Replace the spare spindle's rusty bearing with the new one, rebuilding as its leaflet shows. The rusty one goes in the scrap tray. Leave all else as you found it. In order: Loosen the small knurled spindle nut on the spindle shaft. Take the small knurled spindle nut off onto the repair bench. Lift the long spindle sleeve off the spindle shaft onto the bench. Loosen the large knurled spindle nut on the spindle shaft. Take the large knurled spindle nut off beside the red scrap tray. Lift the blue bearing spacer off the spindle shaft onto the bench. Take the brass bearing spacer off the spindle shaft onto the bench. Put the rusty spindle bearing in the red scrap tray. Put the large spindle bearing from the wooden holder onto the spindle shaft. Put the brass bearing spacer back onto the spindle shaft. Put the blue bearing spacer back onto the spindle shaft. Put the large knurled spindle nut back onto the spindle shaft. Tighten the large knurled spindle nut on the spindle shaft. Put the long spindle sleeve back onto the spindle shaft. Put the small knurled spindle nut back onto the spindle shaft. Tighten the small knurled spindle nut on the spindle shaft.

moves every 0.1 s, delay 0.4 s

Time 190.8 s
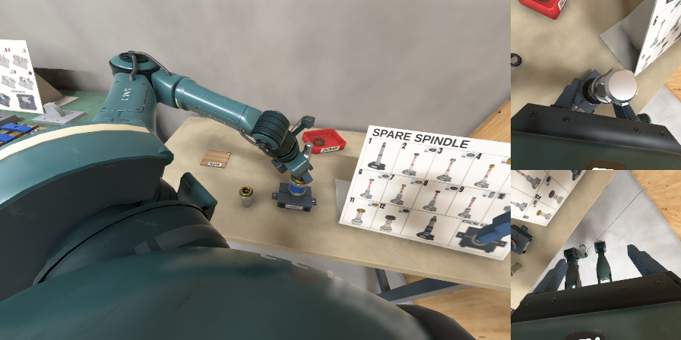C546 R593564268499600501569501427110e619520199 L537595342548583528549501413058e442534353 E546546

L496500500500441500500e558491492
L496500499499444500500e549475487
L497499499500455500500e535472487
L498499499500468500460e521484491
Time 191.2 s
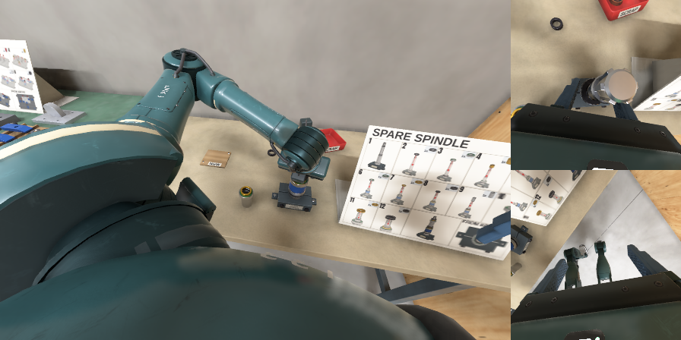C546 R593564268500600501569501427110e619520199 L536595342518582554595500469058e467534357 E546546

L499500499500483500460
L500500500500496500460
L501500501500512500460
L501501501500525500490
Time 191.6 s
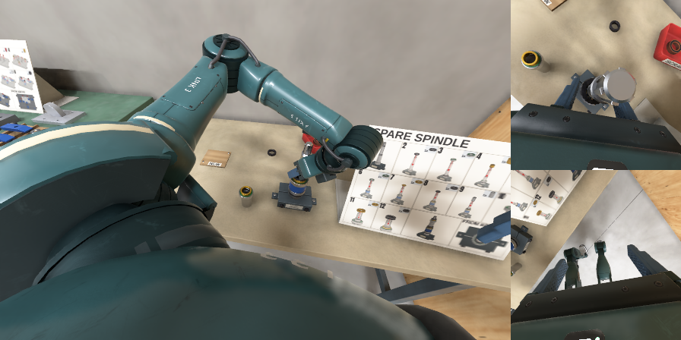C546 R592564268499600501569501427110e619520199 L535595342475583551590499544058e487527353 E546546

L502501502500541500490
L503501502500553500490e464491506
L504501501500557500500
L504501500500557500500
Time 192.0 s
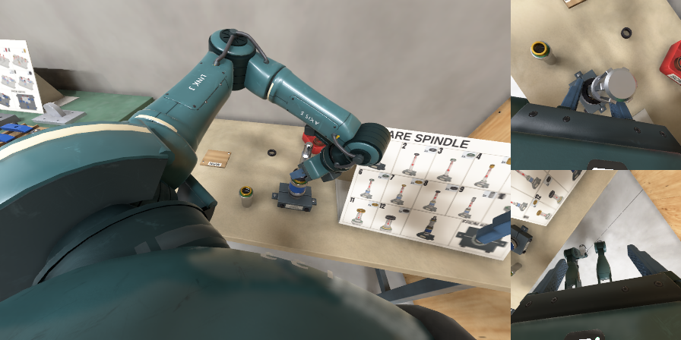C546 R592564268499600501569501427110e619520199 L535595342471583548586500552046e489526352 E546546

L503501499500557501500e432504503
L503501499500556501500
L502501498500550501500e438506492
L501501498500543501500
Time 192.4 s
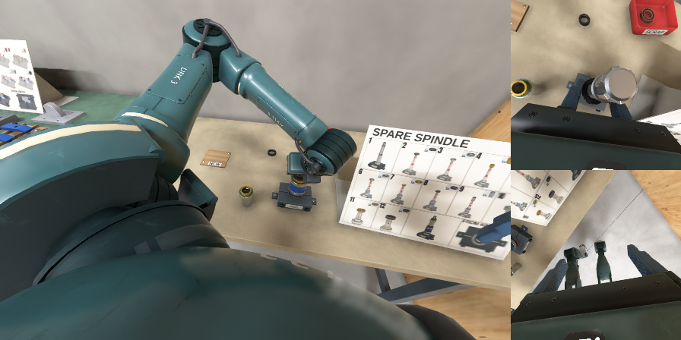C546 R593563268499600501569501427110e619520199 L536595343509582556599500485046e475522355 E546546

L501501498500540501500e464503490
L500501498500537500500
L500501498500534500500e481509494
L500501498501532500500e487516497
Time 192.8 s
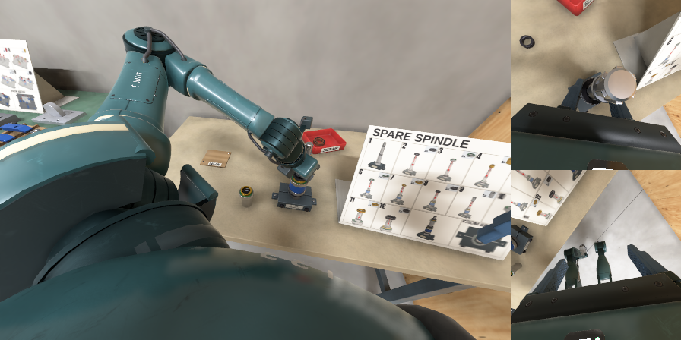C546 R593563268499600501569501427110e619520199 L537595342545582534559501419046e448525354 E546546

L499501498501533501500e494517500
L499501498501535501500
L499501498501535500500
L498502498501537500500
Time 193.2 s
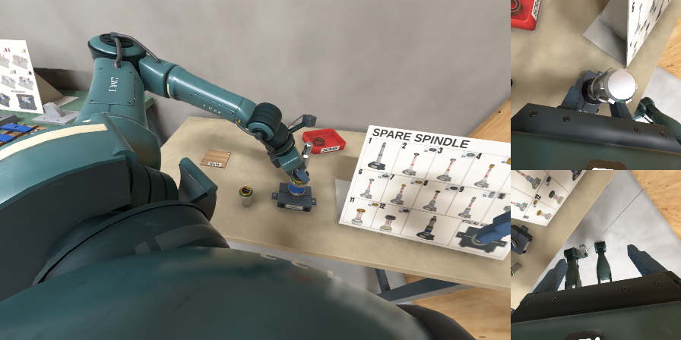C546 R592564268499600501569501427110e619520199 L537595341556583506509501400046e435528350 E546546

L498502498501542501500
L497502499501547501500
L497502499501552500500
L496502499501556500500e552498510
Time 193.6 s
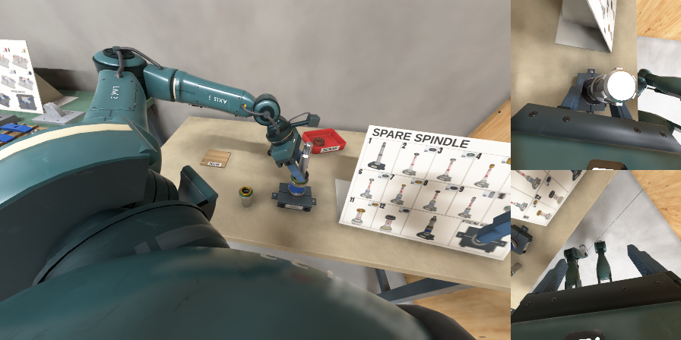C546 R592564268499600501569501427110e619520199 L537595340551583479461501408046e435532351 E546546

L496502500501558500500e558497507
L496502501501559500500e559499503
L496502501501559500500e555498498
L496502502501559500500
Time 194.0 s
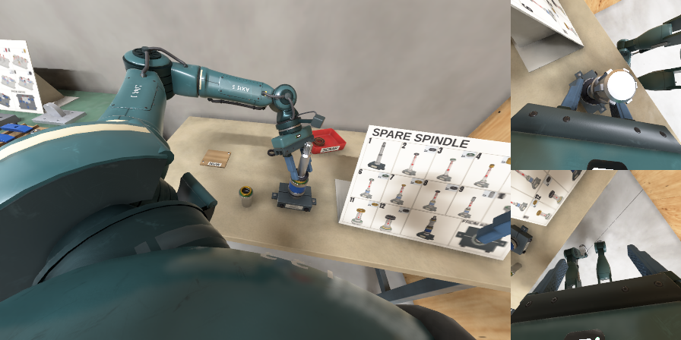C546 R592564268499600501569501427110e619520199 L536595339527583451412500452046e448533355 E546546

L497502503501559500500
L497501504501558500500
L498501503501549500500e527495492
L499501503501536500500
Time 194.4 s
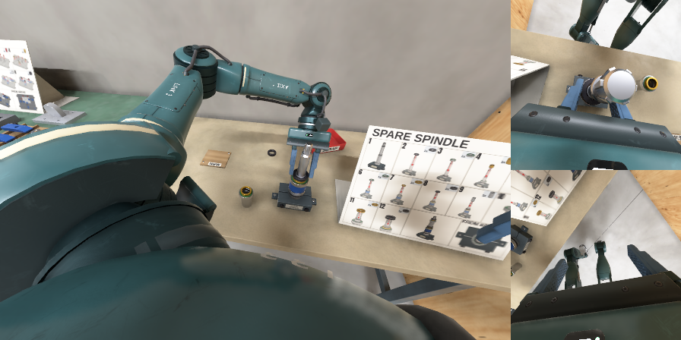C546 R593564268500600501569501427110e619520199 L535595339481583447406500534046e472532356 E546546

L500501502501521500500
hold
hold
L501501501501500500512
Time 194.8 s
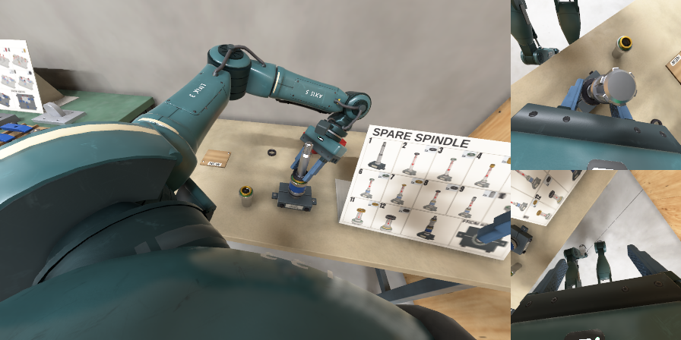C546 R592563268499600501569501427110e619520199 L533595340449583477458500591046e488531353 E546546

L501501500501498500500
L500501500501488500500
L500500499500476499500
L501500498500461499500e481501506
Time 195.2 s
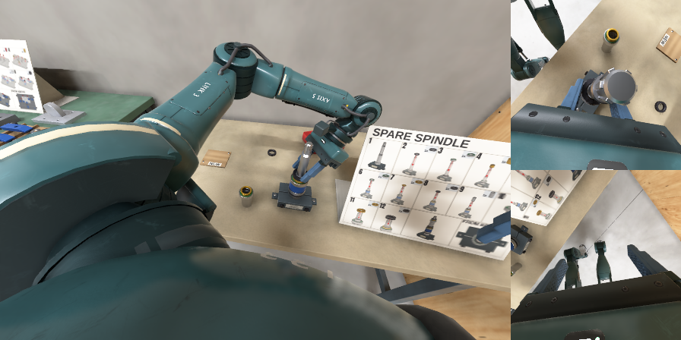C546 R593564268500600501569501427110e619520199 L534595340446583486476500597046e491531352 E546546

L502500497500449500500
L503500498500443500500
L503500499500442500500
L503500499500441500500e445499504
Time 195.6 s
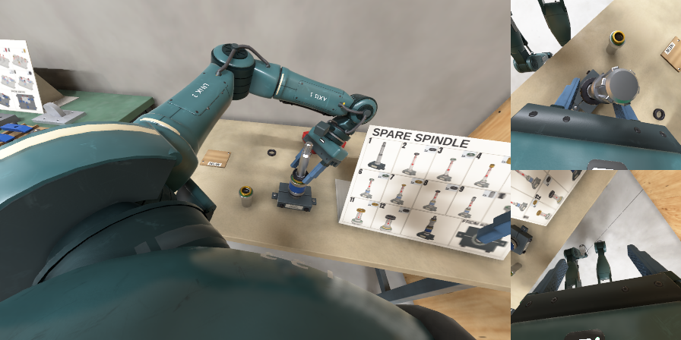C546 R592564268499600501569501427110e619520199 L534595340449583478460500592058e488532353 E546546

L503500500500442499500
L503500500500442499500
L503500501500442500500
L503499502499445500500e450498489
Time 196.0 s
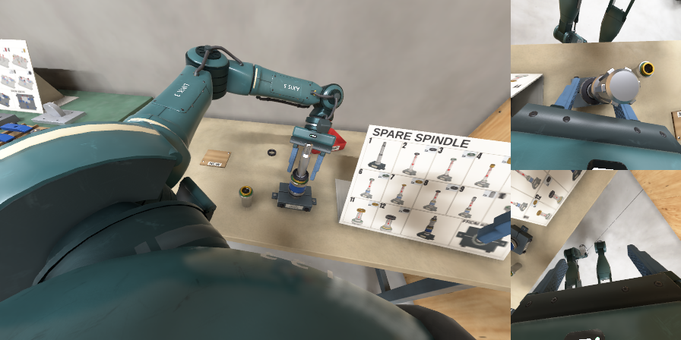C546 R593563268499600501569501427110e619520199 L535596339480584449407500536058e473533356 E546546

L503499502499450499500
L503500502500454499500
L502500502500459500500
L501499503500463500500
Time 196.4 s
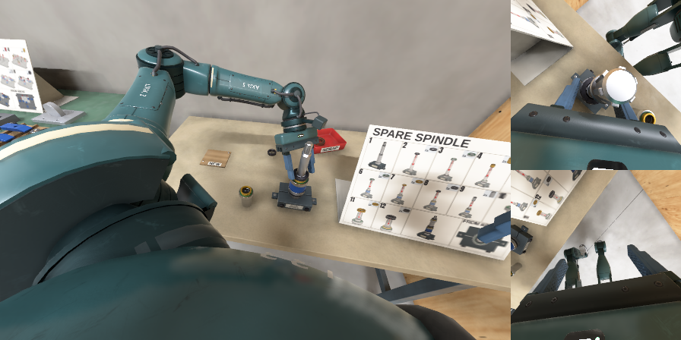C546 R593563268499600501569501427110e619520199 L536596339525584452411500454058e449533355 E546546

L501500503499465500500
L501500502499465500500e496508500
L500500503500464500500
L499500504500463500500
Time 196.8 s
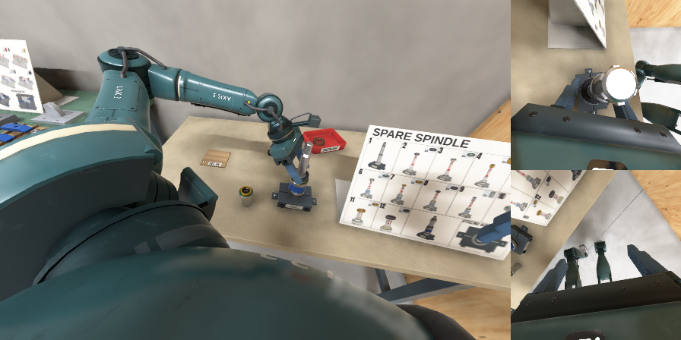C546 R593563268499600501569501427110e619520199 L537596340551583478459501409058e436533351 E546546

L500500503500461499500
L500500503500460499500
L499500503500457500500
L499500503500451500500
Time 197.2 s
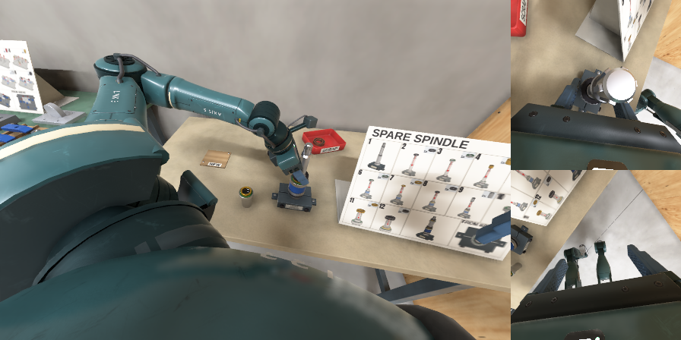C546 R593564268499600501569501427110e619521199 L537596341555583506509501400058e434535351 E546546

L498500502500446500500e571495508
L497500502500443500500
L496499501500442500500
L496500499500441500500e557493493
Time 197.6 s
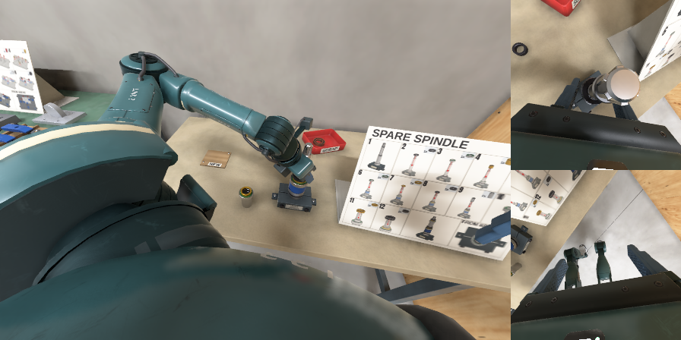C546 R593564268500600501569501427110e619521199 L537596342544583535562501421058e446535355 E546546

L496501499500444500500e549479488
L498499499501455500500e535477488
L498499499500468500460e522481490
L499500499500483500460
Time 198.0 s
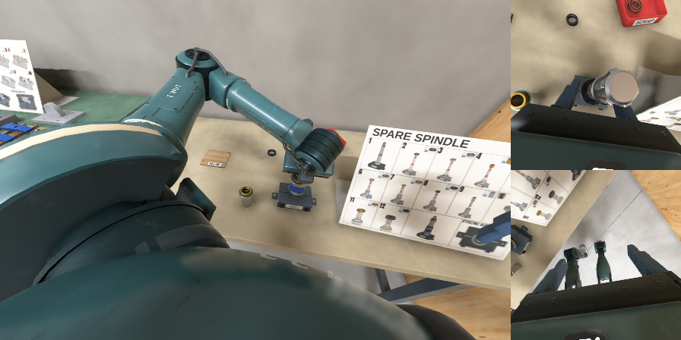C546 R592564268500600501569501427110e619520199 L536595343506583556599500490058e473534357 E546546

L500500500500496500460
L501500500500511500460
L501500501499525500490
L502500502499541500490e476492505
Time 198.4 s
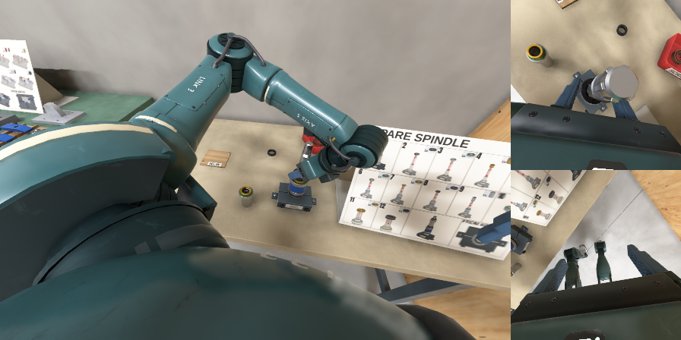C546 R592563268500600501569501427110e619520199 L535595342471582548585499553054e489526352 E546546

L503500501500553500490
L504500501500558500500e452494507
L504501500500557500500e441498506
L503501499500557501500e432504503
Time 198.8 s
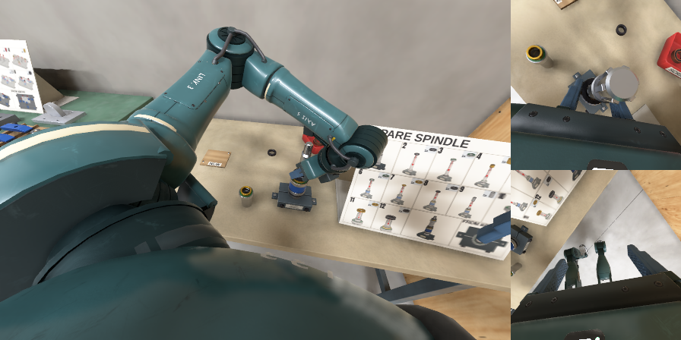C546 R592564268499600501569501427110e619520199 L535595342476582551590500543047e488525352 E546546

L502501499500555501500
L502501498500550501500e439506492
L501501498500544501500
L500501498500540501500e463503490
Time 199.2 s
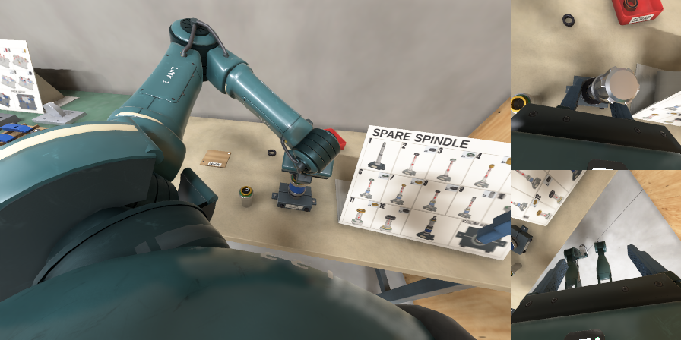C546 R593564268499600501569501427110e619520199 L536595342520582553593500464047e469522355 E546546

L500501498500536500500
L500501498501533500500
L500501498501532500500e488512497
L499501498501532500500e492518499
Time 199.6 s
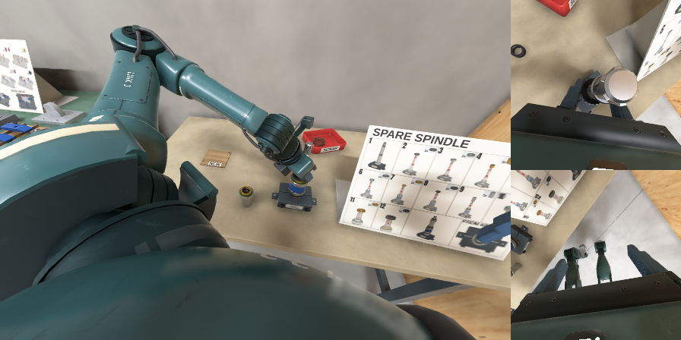C546 R593563268499600501569501427110e619520199 L537595342549583526546501411047e444525353 E546546

L499501498501533500500
L499501498501534501500
L498501499501535501500
L498501499501541501500
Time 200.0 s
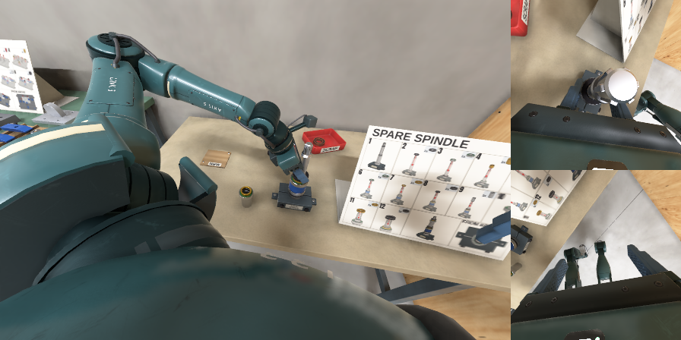C546 R592564268499600501569501427110e619520199 L537596341556583499498501400047e435528350 E546546

L497501499501546500500
L497501499501551500500
L496501499501555500500
L496501500501558500500
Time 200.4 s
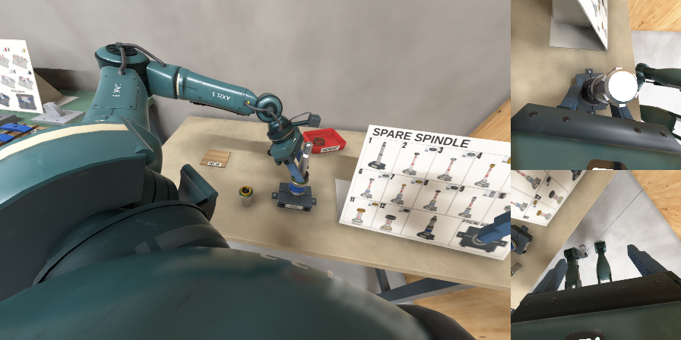C546 R592563268499600501569501427110e619520199 L537595340549583473451500413047e437531351 E546546

L496501501501559500500e560500504
L496501501501559500500e557498499
L496501502501558500500e553497495
L496501503501559500500e549496492
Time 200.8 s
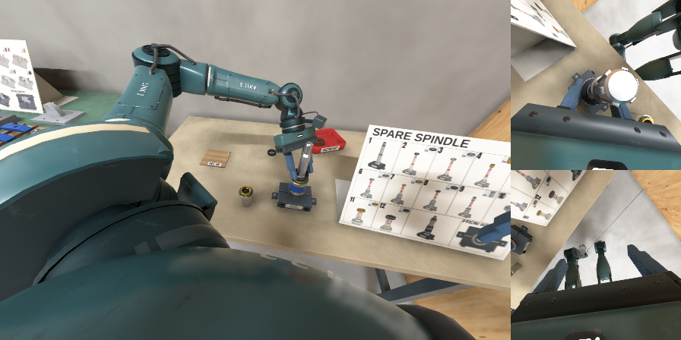C546 R592563268500600501569501427110e619520199 L536595339519583448406500467047e453532356 E546546

L497501504501559500500e540497491
L498501504500551500500e531495491
L499501503500538500500e521495493
L500501502501524500500
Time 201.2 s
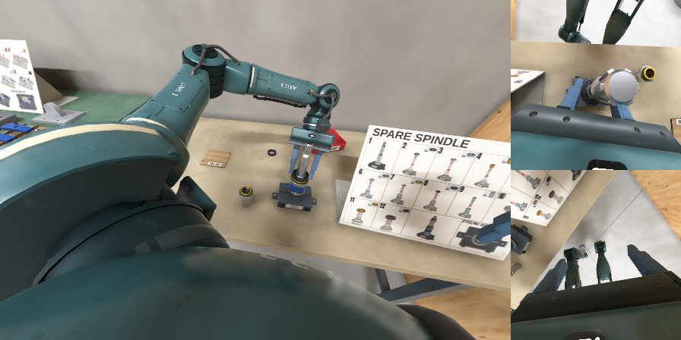C546 R592564268500600501569501427110e619520199 L534595339473583451413500549047e477532356 E546546

L500501501500512500500
L500501501500504500500
hold
hold
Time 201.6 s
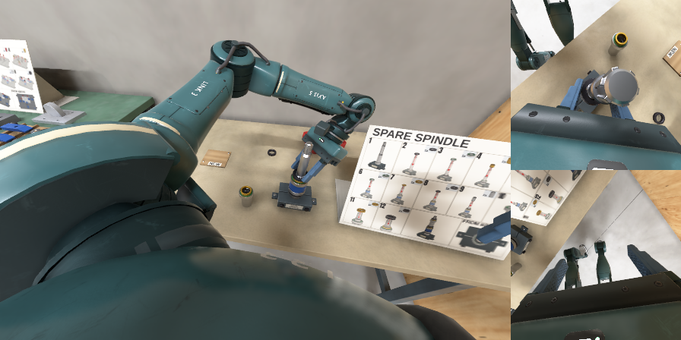C546 R593563268499600501569501427110e619520199 L534595340448583481465500594048e490530352 E546546

L500500501500503500500
L500500501500507500500
L500500501500510500500
L499500501500510500500
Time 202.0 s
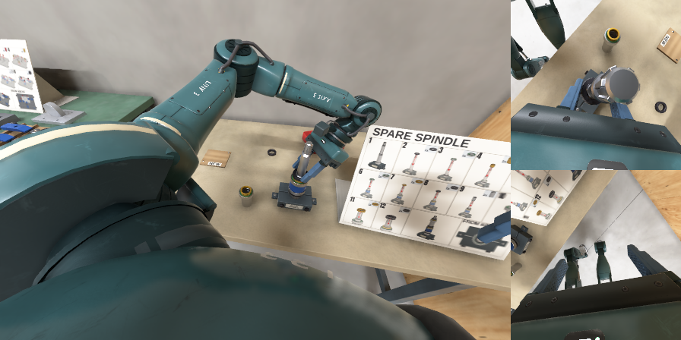C546 R593563268499600501569501427110e619520199 L534595340446583486475500597047e491529352 E546546

L499500501500507500500
hold
L500500500500501500500
hold
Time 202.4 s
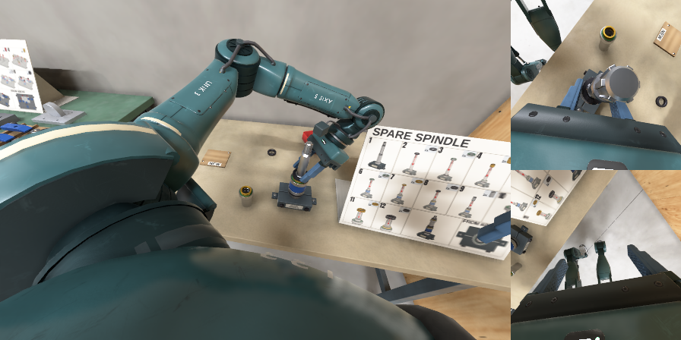C546 R592563268499600501569501427110e619520199 L534595340445583491484500599047e492529352 E546546

L500500500500500500515
hold
hold
hold
hold
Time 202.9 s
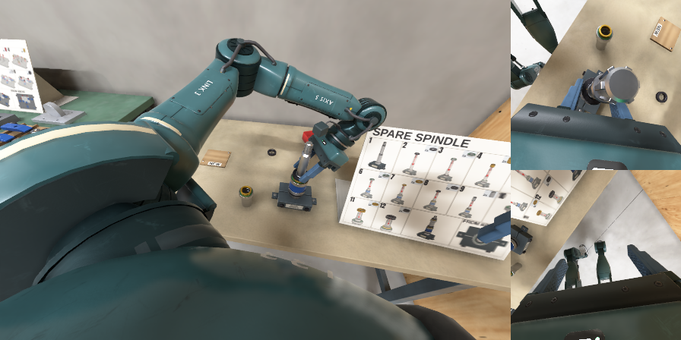C546 R592563268499600501569501427110e619520199 L534595340445583494489500599046e492529351 E546546

L500501500500495500500
L500501499500487500500
L500500498500473500500
L500500497500458500500
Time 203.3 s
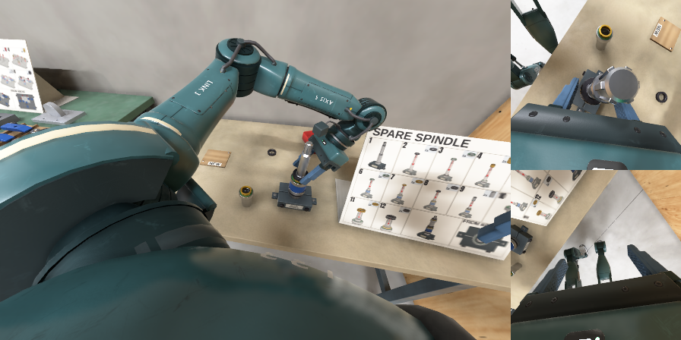C546 R593563268499600501569501427110e619520199 L534595340444583494488500599061e492529351 E546546

L501500498500447499500e470503509
L502500498500444499500
L503500498500441500500
L504500498500441500500
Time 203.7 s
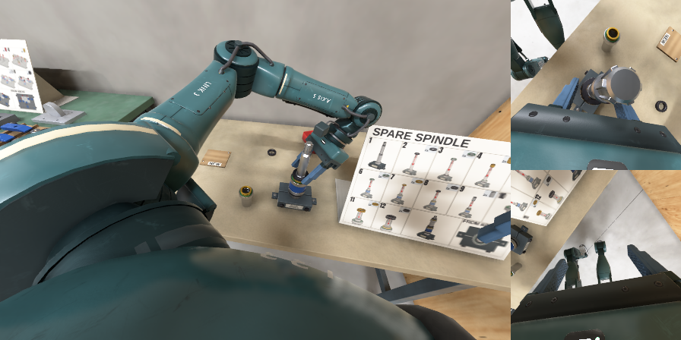C546 R592563268499600501569501427110e619520199 L534596340447583483469500595061e490530352 E546546

L504500499500441500500e445500502
L503499500500442500500e443497497
L502497503499449500500
L500494506498458499500
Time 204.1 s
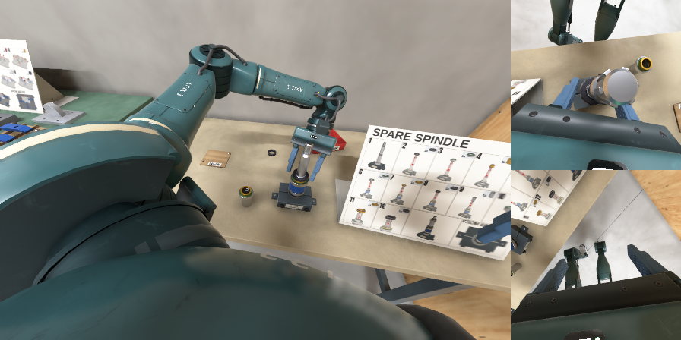C546 R593564268499600501569501427110e619520199 L534596339476583451410500544061e475532356 E546546

L492491508497473498500
L480488509495487497500
L467493507493495495500
L455503502492497494500
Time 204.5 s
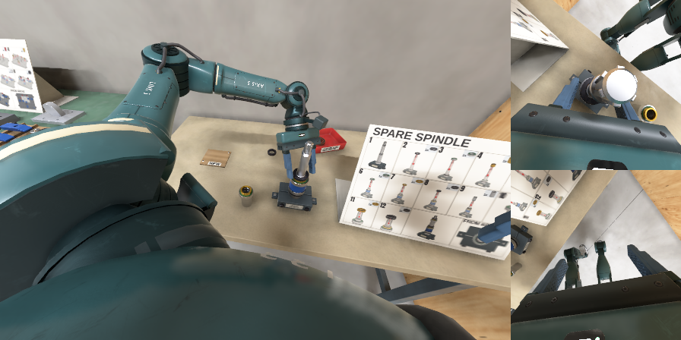C546 R593563268499600501569501427110e619520199 L536595339520583448406500465061e452532356 E546546

L448512497491497494500
L448516493492498494500
L450518491492498494500
L451520490493498495500
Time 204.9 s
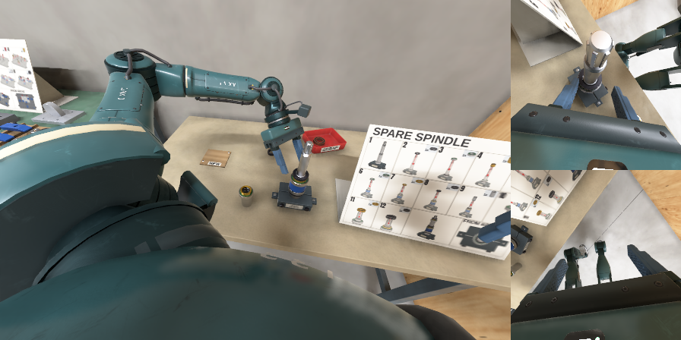C546 R592563268499600501569501427110e619520199 L528591342537579450419501441061e436535351 E546546

L460517491494499496500
L474511495496499497500
L486506498
L493503499499500500500
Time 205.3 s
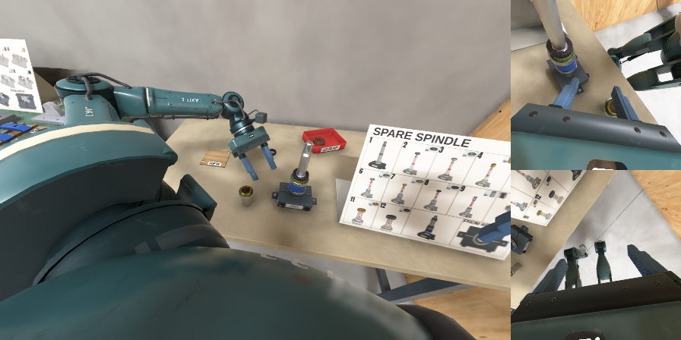C546 R593563268499600501569501427110e619520199 L506597340546569443422501438061e415542339 E546546

L497502499
L499501500
L500500500500500500500
L500500500
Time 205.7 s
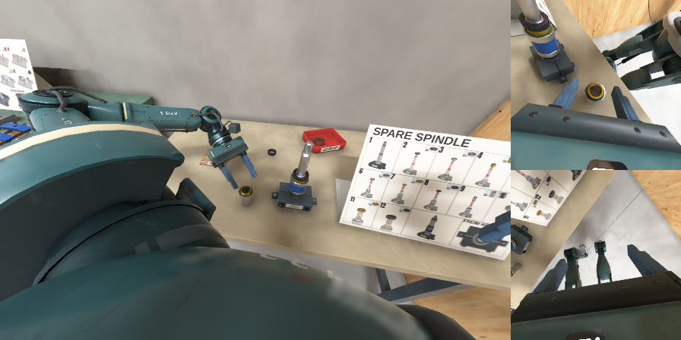C546 R593563268499600501569501427110e619520199 L494602338550562440423501436061e407544331 E546546

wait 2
L500506499
L501513499
L502523498
L503531497
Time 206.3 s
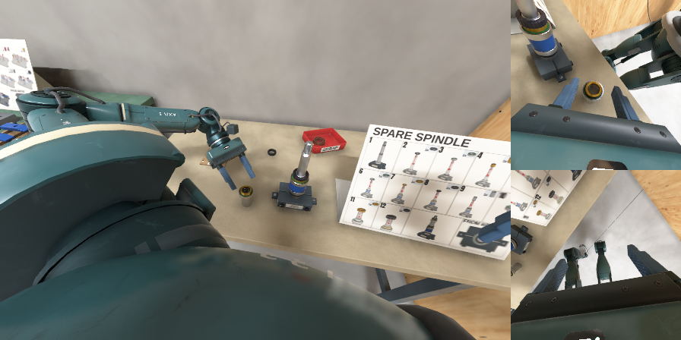C546 R593563268499600501569501427110e619520199 L493603338550562440423500437061e407544331 E546546

L503535497
L503534497
L503527497
L502518498
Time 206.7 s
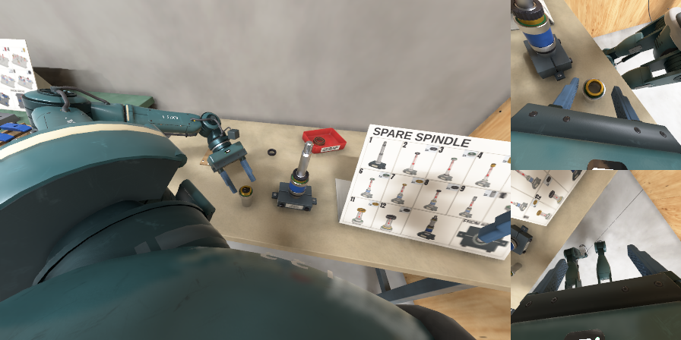C546 R593563268499600501569501427110e619520199 L493608337550562440423500437061e408544333 E546546

L501509499
L500503500
hold
L500500500500500500460
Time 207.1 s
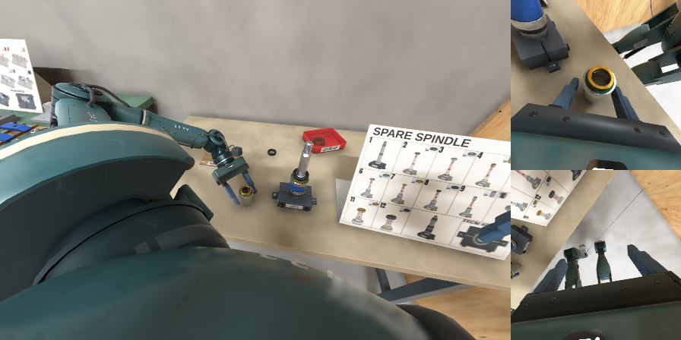C546 R592563268499600501569501427110e619520199 L495622336550562439423500437061e414544338 E546546

L500500500500500500460
L500500500500500500460
L500500500500500500460
L500500500500500500460
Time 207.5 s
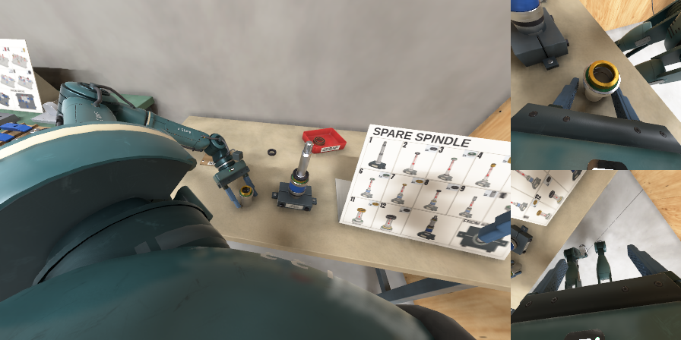C546 R593563268499600501569501427110e619520199 L495624335550562440423500437061e415544339 E546546

hold
hold
hold
L500495500
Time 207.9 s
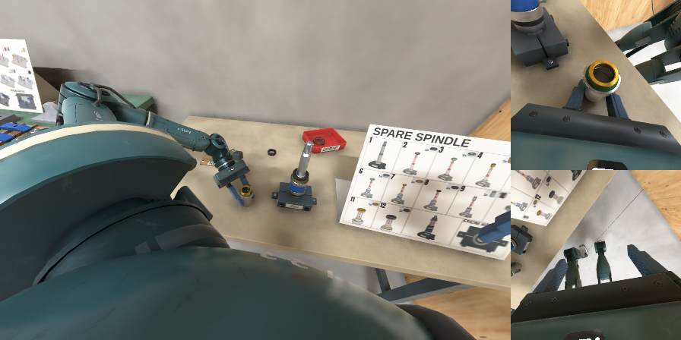C546 R593563268499600501569501427110e619520199 L495624335550562439423500437035e416544339 E546546

L500488500
L501476500
L501465500
L503455501e486496488
L505450500
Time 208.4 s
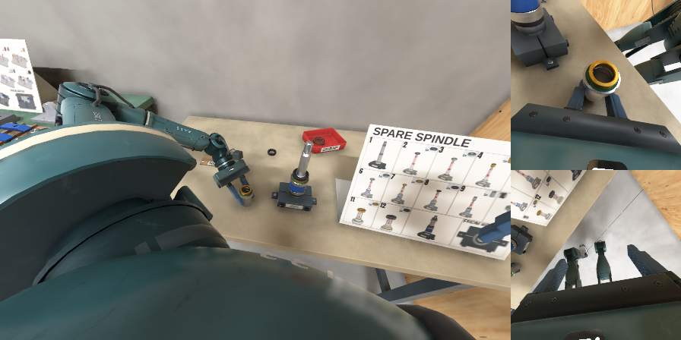C546 R593563268499600501569501427110e619520199 L495623335550562440423500437034e415544339 E546546

L507448500
L509447501
L513448501
L516449501
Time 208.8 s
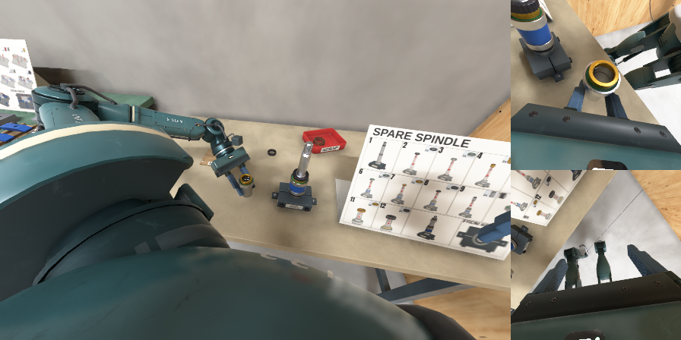C546 R593563268499600501569501427110e619520199 L496608336550563440423500436034e410544334 E546546

L521451502
L526454503
L532458503
L537462504
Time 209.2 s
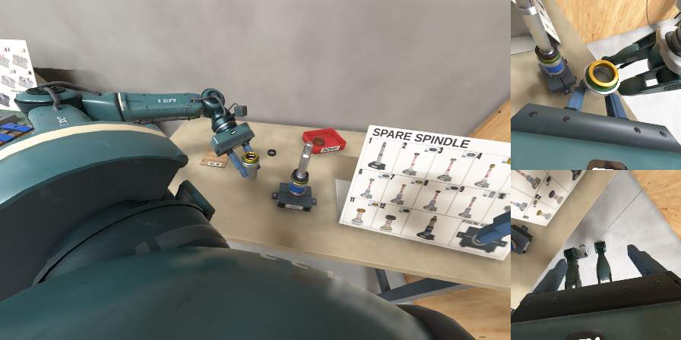C546 R593564268499600501569501427110e619520199 L500587336550563440423500436034e407543332 E546546

L542469504
L545477505
L543485504e536486520
L537491504e530488515
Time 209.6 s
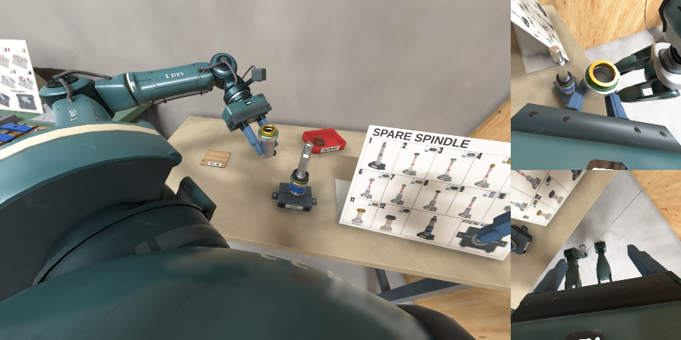C546 R593563268500600501569501427110e619520199 L512568337550562440423500437034e414541338 E546546

L527495503
L517499502
L507500501
hold
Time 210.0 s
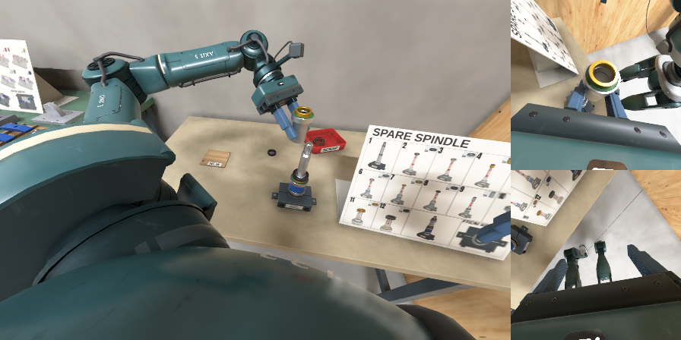C546 R592563268500600501569501427110e619520199 L530559338549562439423500437034e429536348 E546546

hold
hold
hold
L500505500
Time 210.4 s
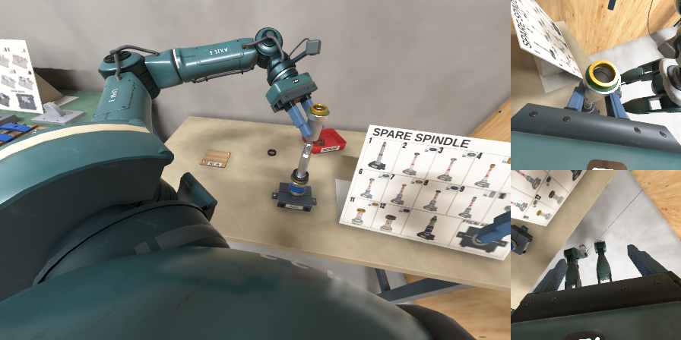C546 R592563268499600501569501427110e619520199 L536559339550562440423500437034e437534352 E546546

L500511500
L500517500
L500520500
L500521500
L500519500
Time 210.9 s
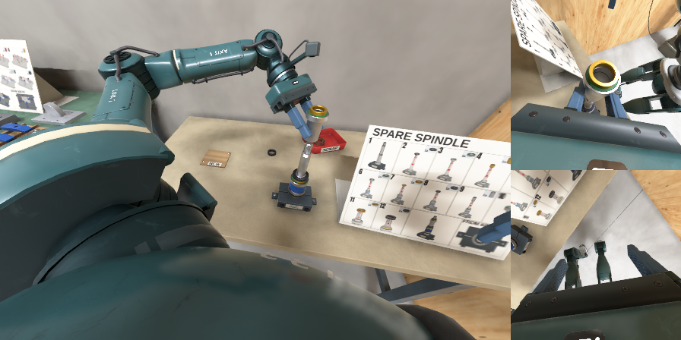C546 R592563268499600501569501427110e619520199 L536560339550562440423500436034e436534352 E546546

L500514500
L500510500
L500505500
hold
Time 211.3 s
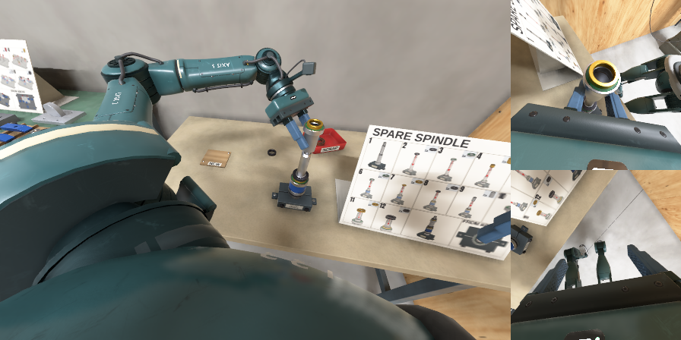C546 R592563268499600501569501427110e619520199 L536569339550562440423500436034e436536352 E546546

hold
hold
L499503500
L499509500
